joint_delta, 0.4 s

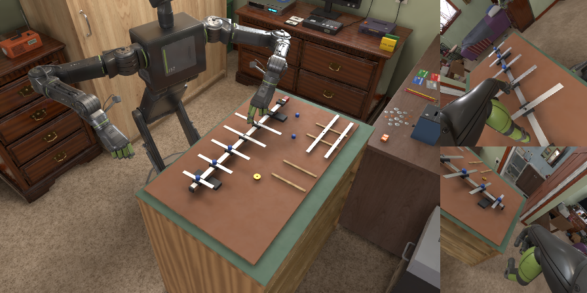R joints 88 107 -85 124 90 -56 3, 351 -420 1013, 0 0 -100, 97 26 0, 15, tips 18 26 107, 17 68 107, 6 43 74, -10 40 66, -21 39 60. L joints 73 50 -68 104 95 -73 -26, 452 151 983, -2 10 -99, -23 97 10, 96, tips 16 11 123, 23 -106 124, 5 -101 125, -10 -40 66, -21 -39 59. Torso joints 434. Base. Camera 1293 -662 1926, -58 42 -70, 60 80 -3

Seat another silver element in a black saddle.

R501501503508495496509501t500500501i500500500m500500500r500500499l501500500 L498507502503503502496500t499502499i500500500m501494500r500500500l500500500 B496512494
